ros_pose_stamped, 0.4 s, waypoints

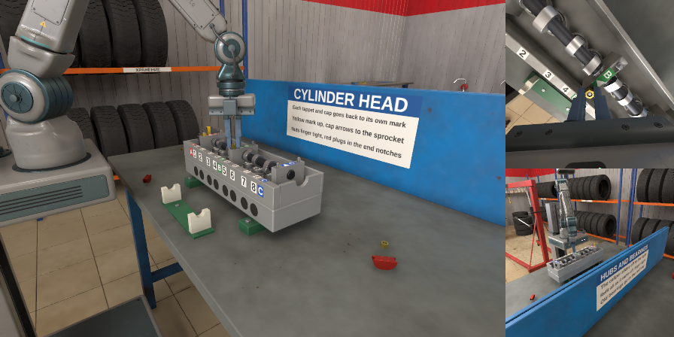R 451 -223 966, 1 -1 -100, 78 -63 1, 12. Base. Camera 78 -841 1156, 54 77 -34, 82 -57 -1
pose: {position: {x: 0.4508, y: -0.2235, z: 0.9663}, orientation: {x: 0.903, y: 0.430, z: 0.004, w: 0.005}}
gripper: {position: 0.0120}
base: {forward: 0.0000, left: 0.0000, turn_left: 0.000}

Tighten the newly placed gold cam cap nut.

pose: {position: {x: 0.4517, y: -0.2238, z: 0.9662}, orientation: {x: 0.999, y: -0.036, z: 0.003, w: 0.002}}
gripper: {position: 0.0000}
base: {forward: 0.0001, left: 0.0000, turn_left: 0.000}
